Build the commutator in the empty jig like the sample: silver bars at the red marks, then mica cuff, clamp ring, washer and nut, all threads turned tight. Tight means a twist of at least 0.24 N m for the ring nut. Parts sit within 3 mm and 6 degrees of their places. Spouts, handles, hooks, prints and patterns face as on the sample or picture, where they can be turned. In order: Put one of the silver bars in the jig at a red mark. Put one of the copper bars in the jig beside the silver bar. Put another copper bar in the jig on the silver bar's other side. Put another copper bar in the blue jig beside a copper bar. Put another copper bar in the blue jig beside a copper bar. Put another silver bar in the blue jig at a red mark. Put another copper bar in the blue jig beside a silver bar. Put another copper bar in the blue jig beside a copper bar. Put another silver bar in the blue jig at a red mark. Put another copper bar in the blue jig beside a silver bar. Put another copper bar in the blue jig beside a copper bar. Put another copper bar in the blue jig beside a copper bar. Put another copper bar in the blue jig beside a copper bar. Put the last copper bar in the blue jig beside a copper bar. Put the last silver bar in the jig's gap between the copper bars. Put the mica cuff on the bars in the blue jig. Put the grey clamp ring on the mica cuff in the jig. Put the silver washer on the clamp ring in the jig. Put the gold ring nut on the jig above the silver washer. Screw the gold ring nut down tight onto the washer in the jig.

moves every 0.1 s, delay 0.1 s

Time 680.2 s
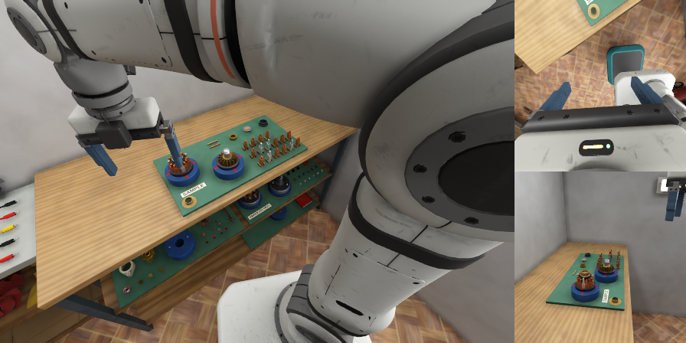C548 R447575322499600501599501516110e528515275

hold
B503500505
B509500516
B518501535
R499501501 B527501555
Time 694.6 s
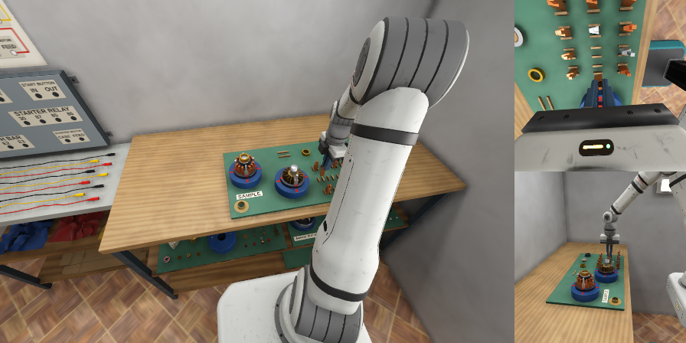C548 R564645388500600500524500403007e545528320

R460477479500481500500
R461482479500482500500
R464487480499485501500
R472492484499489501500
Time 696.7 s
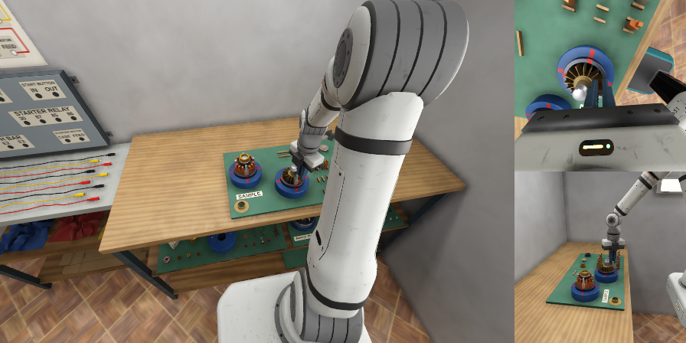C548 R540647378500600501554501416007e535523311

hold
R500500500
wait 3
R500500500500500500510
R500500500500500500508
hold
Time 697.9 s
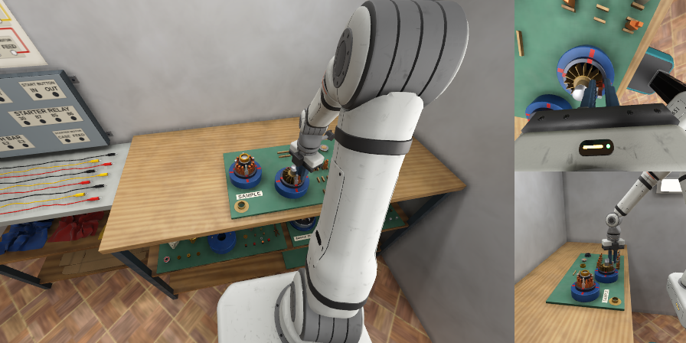C548 R540647378500600500554501416015e535523311

R500474500
R508472499500503499500
R525487496500509499500
R541508495500515500500
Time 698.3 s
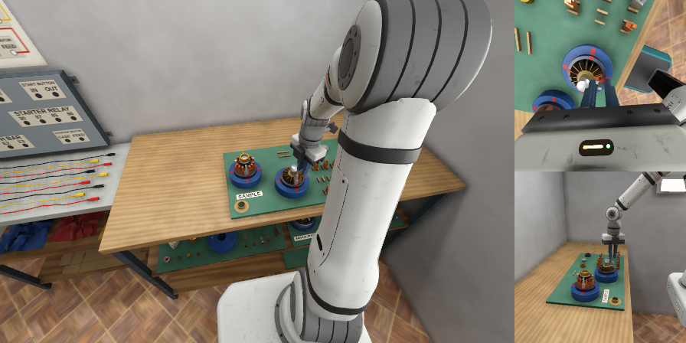C548 R541638378500600501553501415015e534521305

R547522494500519501500
R545526494500520500500
R539525494500518499500
R531522496500513499500
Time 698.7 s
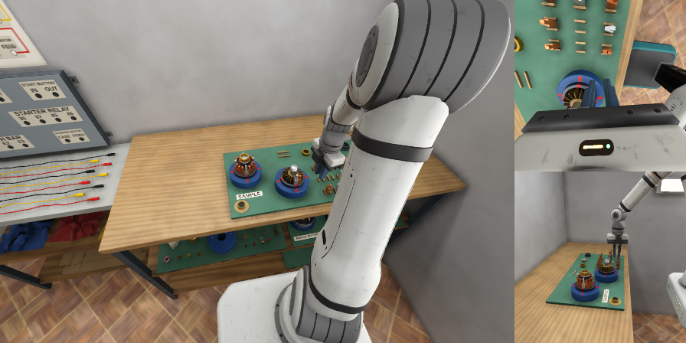C548 R556643375499600501535501406015e541522308

R519517497500508500500
R509511499
R503506499
R501502500500500499500
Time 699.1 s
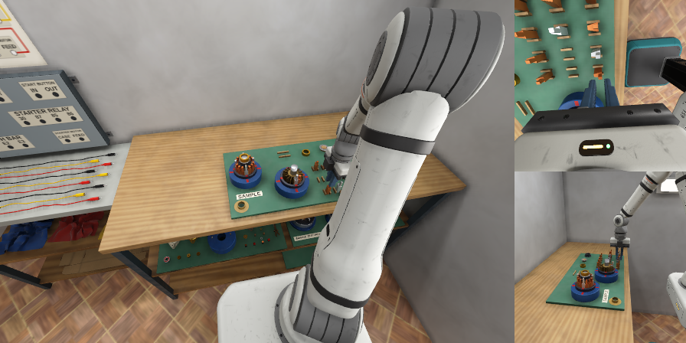C548 R567652374500600501518501402015e546525313

hold
hold
R499505500
R500510500
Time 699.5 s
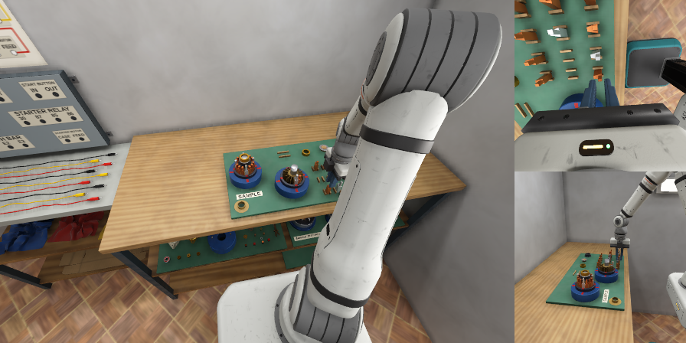C548 R568652374500600501518501402015e546525314

R500511500
R500509500
R500505500500501500500
R500502500
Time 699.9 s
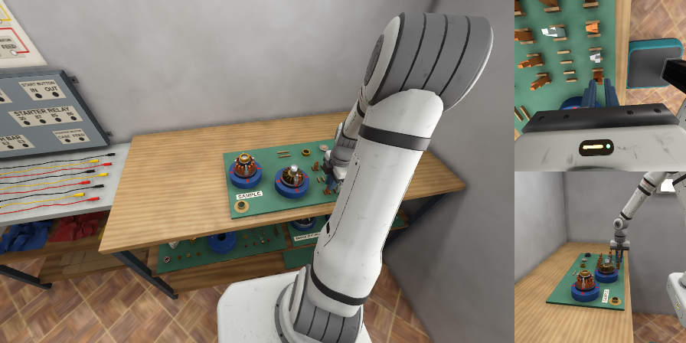C548 R568656374500600501518500402015e547526316

hold
hold
R500500500500500500486
R500500500
hold
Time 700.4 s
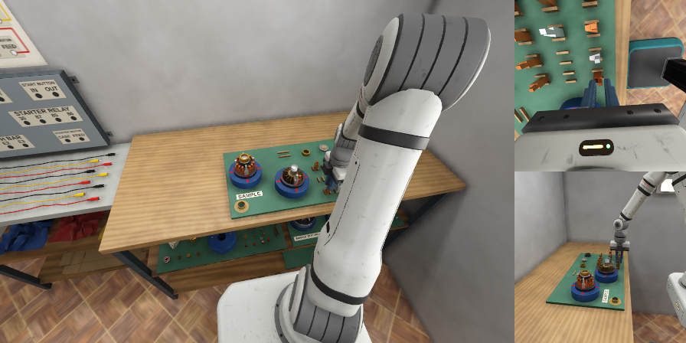C548 R568657374500600500517500402012e547527317

hold
R500496500
R500491500
R500480500
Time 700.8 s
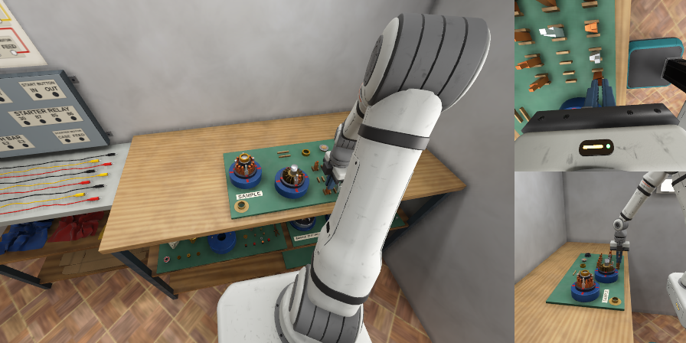C548 R568656374500600500517500402007e547527316

R499468500500502500500
R496456500500504500500
R491448500500506500500
R485445500500508500500
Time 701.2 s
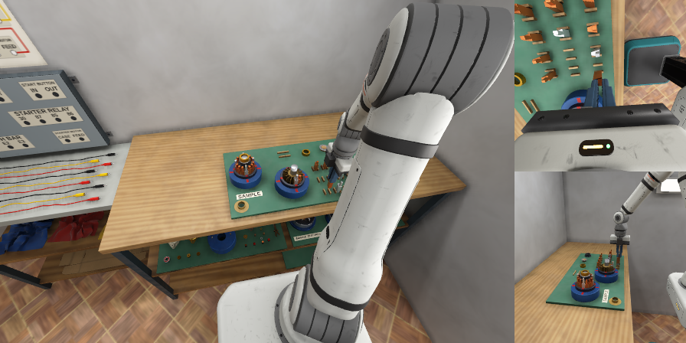C548 R567645374500600501515500401007e544523309

R478446500499509500500
R470451500499509500500
R462458500500510500500
R454468500500510500500
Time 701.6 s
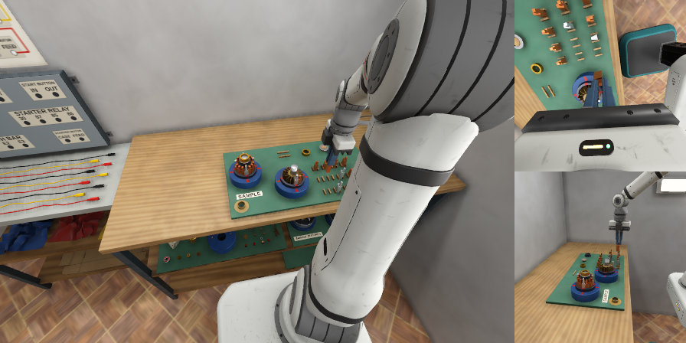C548 R560625374501600500505500400007e537518296

R448481500500510501500
R451502501500509501500
R460526500500509501500
R474542500500508500500
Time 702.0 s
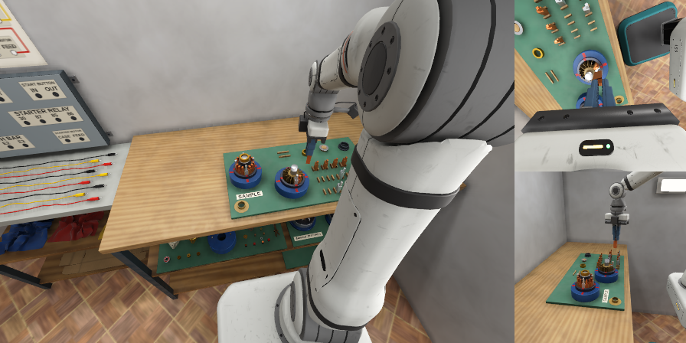C548 R539615374501600500489500401007e533517290

R487547500500507500500
R496539500
R500526500500502501500
R500514500
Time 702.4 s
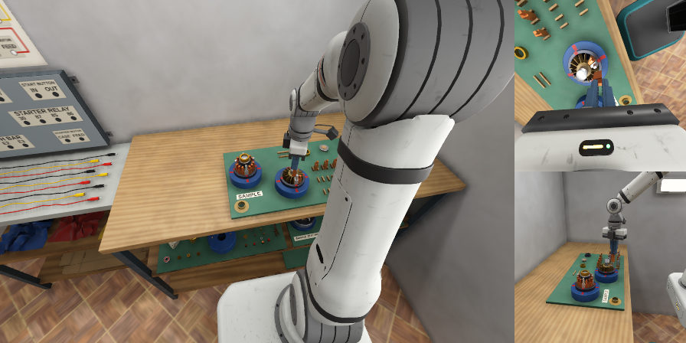C548 R532630374501600500480500402007e531518298

hold
hold
hold
hold
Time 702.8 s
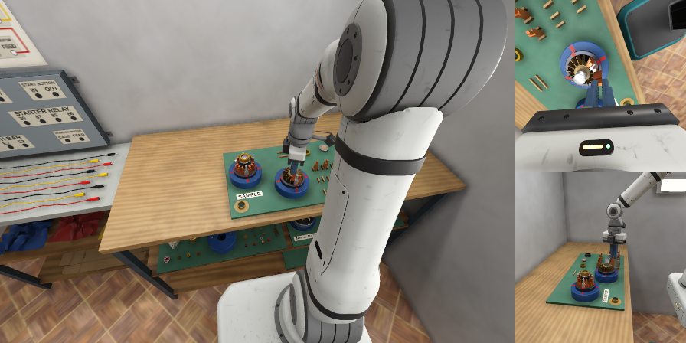C548 R532635374500600500479500402007e531519301

R501504501
R501509501501500500500
R501513503
R501514505
R501515504
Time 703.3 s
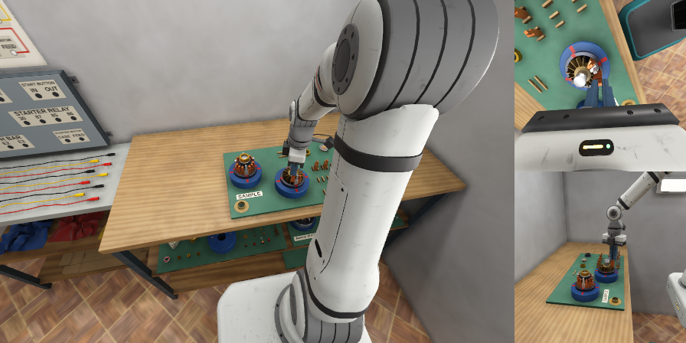C548 R532638375500600501479501402007e531520303

R500514502
R500513500
R500511500
R500508500
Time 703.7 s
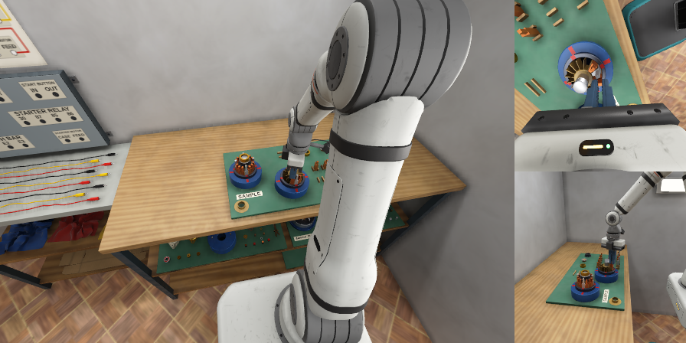C548 R532644376500600501479501402007e532521308

R500505500
R500502500
hold
hold
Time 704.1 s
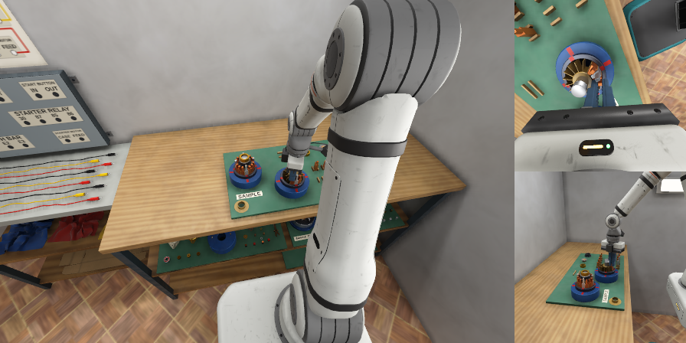C548 R532647376500600501479501402007e532522309

R500501500500500500510
R500501500500500500508
hold
hold
R500496500
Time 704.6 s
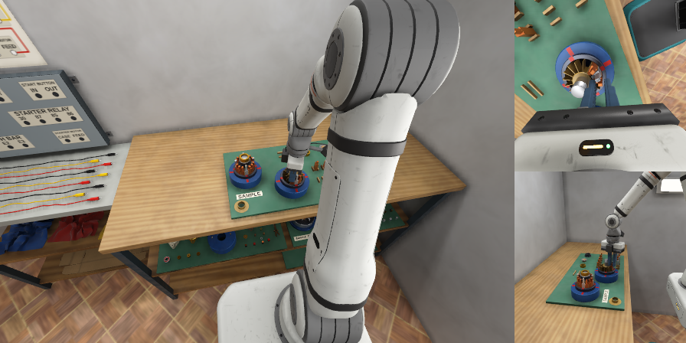C548 R532647376500600501479501402015e532522310

R500490500
R500479500
R501466501500499500500
R510464510500496500500
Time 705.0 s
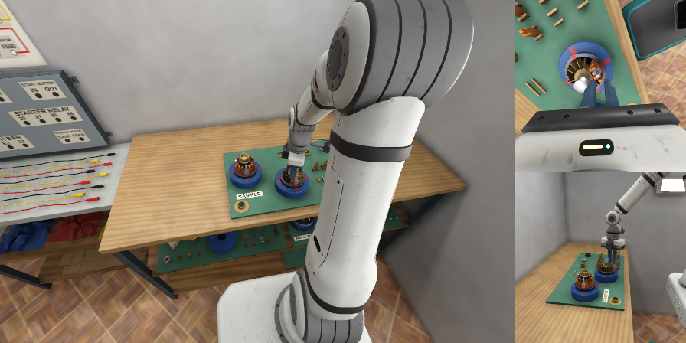C548 R532641376500600501479501402015e532521307

R526473525500492500500
R539489537499488500500
R544503542499486500500
R543514542500485500500
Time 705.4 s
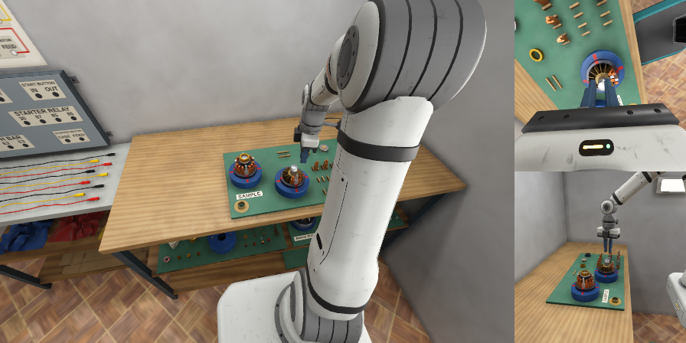C548 R543632386500600500492500400015e534521307

R542524540500485500500
R536532534500486499500
R526537525500488499500
R515534515501492499500
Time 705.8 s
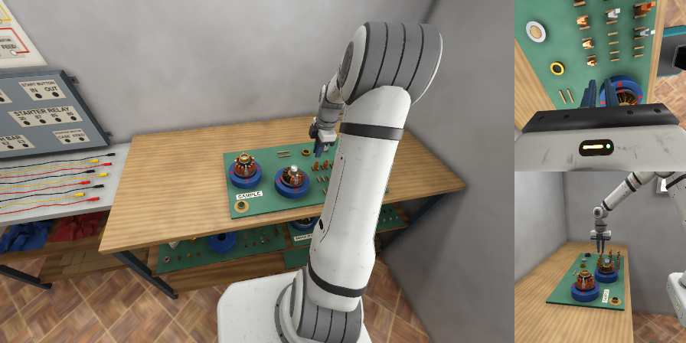C548 R558641400500600499510499400015e542530324

R507526507501496500500
R503515502501498500500
R500506500
hold
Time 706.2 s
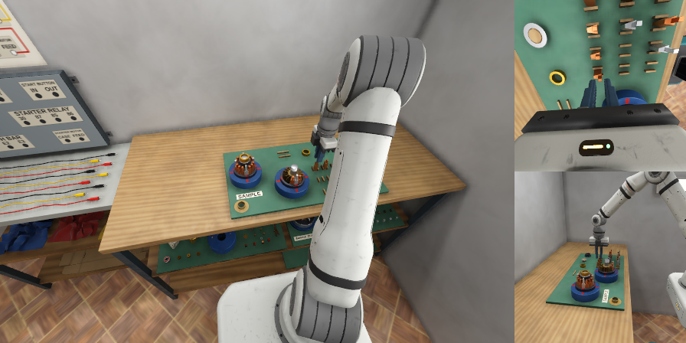C548 R562652404500600500518500402015e545536332

hold
hold
R500505500
R499511500
R499513500
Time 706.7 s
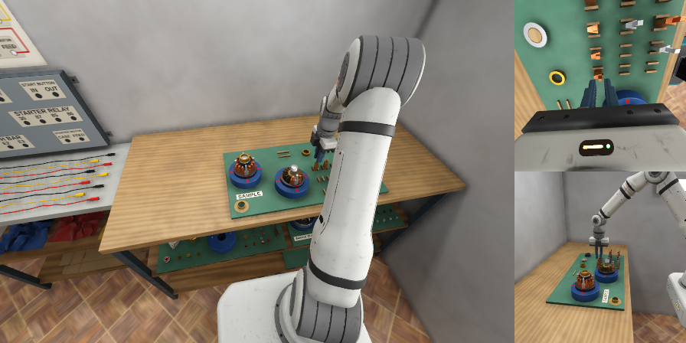C548 R562652404500600500518500402015e545536333

R500511500
hold
hold
hold
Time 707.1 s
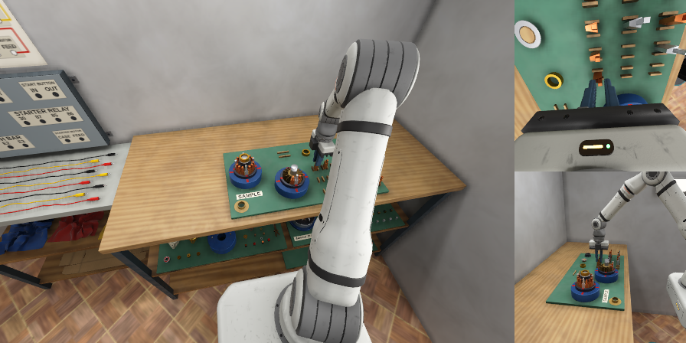C548 R562657404500600500518500402015e546538335

R500500500
hold
R500500500500500500486
hold
hold
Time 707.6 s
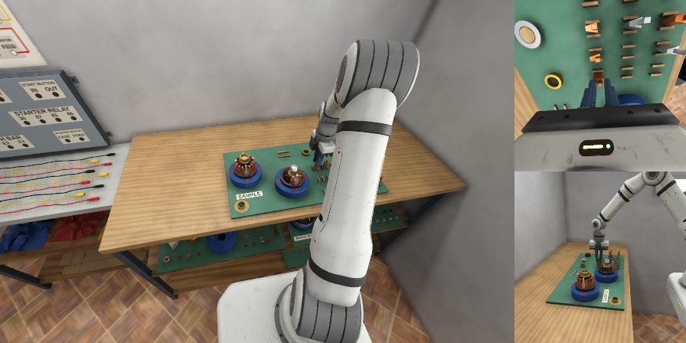C548 R562657404500600500518500402015e546538335

hold
hold
hold
R500497500
R500492500
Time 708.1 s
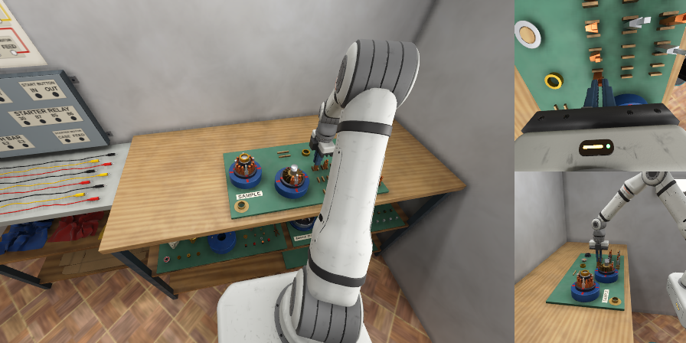C548 R562657404500600500518500402007e546538335

R499481499500501500500
R499469499500504500500
R496459497500508500500
R491453492500512500500
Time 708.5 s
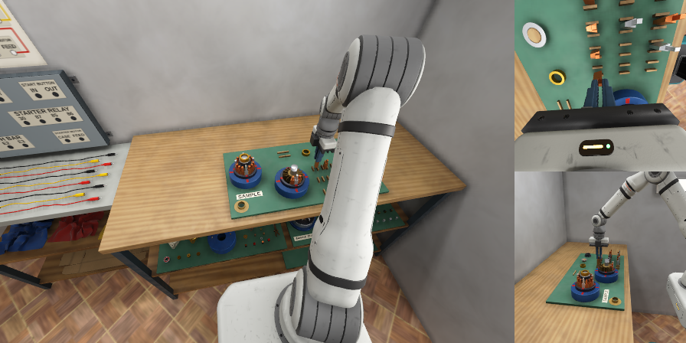C548 R562650404500600500516500401007e545535331

R485452487500516500500
R479454481500518500500
R473460477499519500500
R468467473499520500500
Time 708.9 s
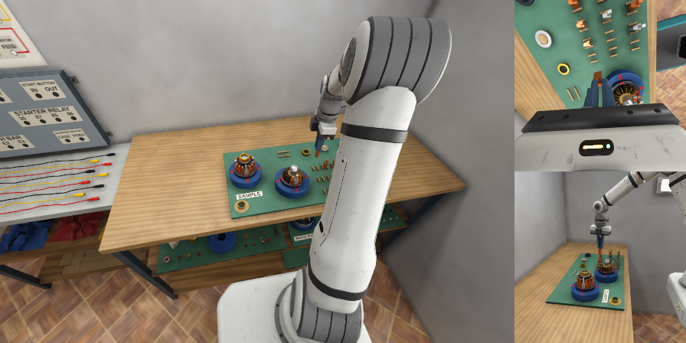C548 R556631399500600501495501400007e540527319

R464476469499520500500
R461485466500519500500
R461497466500519500500
R462510468500518500500
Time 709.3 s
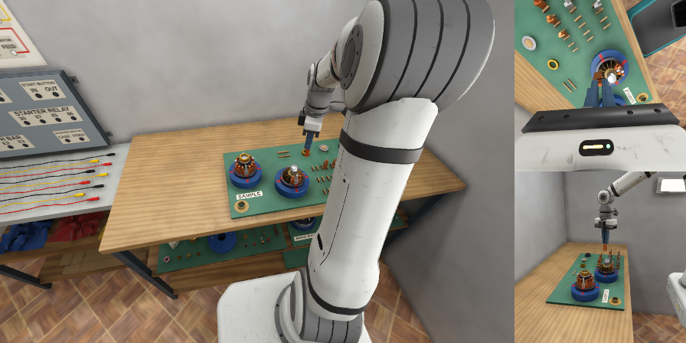C548 R542620387501600500468500405007e534520304

R469523474499516501500
R480532483500513501500
R490532492500510500500
R496524497
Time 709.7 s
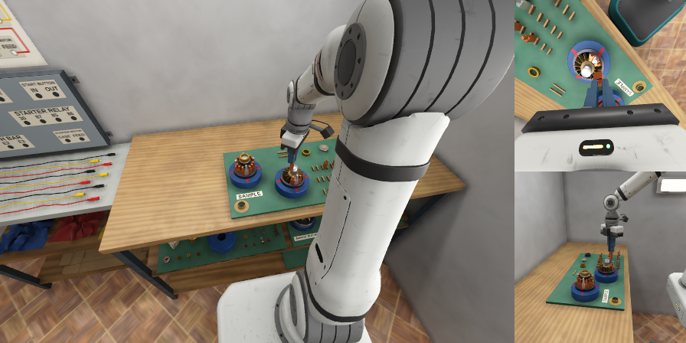C548 R529628377500600500447500415007e531519299

R499513499500502500500
hold
hold
hold
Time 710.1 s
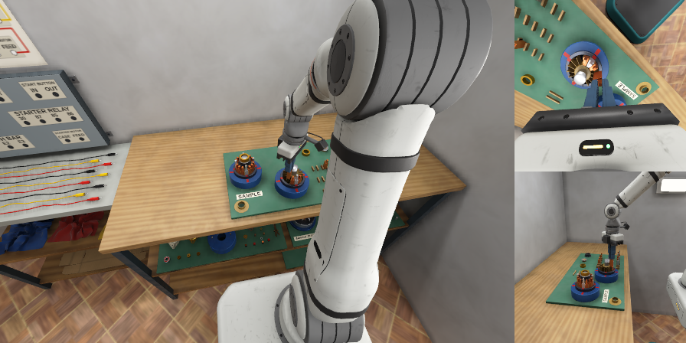C548 R528635376500600500443500418007e530520302

R500504501
R501509502
R502513503501500500500
R503514504
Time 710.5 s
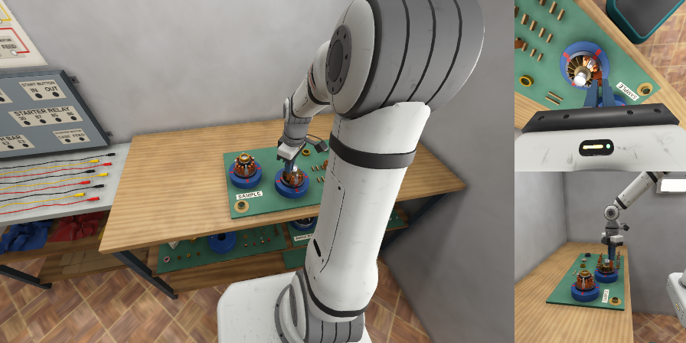C548 R528638377500600500443500418007e530520303

R502515503
R501515502
R500513500
R500510500
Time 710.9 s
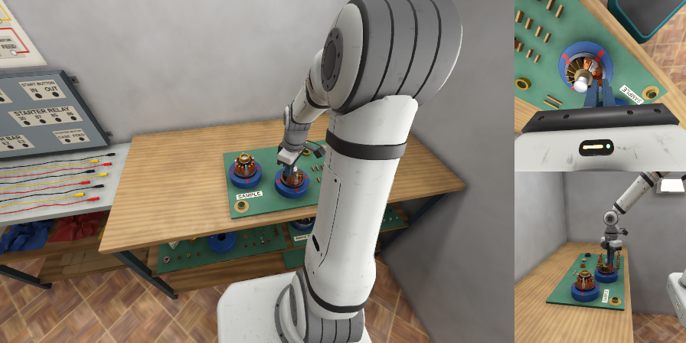C548 R529644378500600501443501418007e530522308

R500508500
R500505500
R500502500
hold
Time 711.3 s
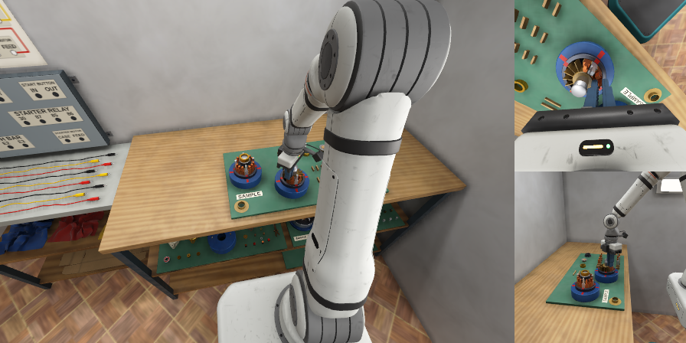C548 R529647378500600501443501418007e530523310

hold
R500500500500500500510
R500500500500500500508
hold
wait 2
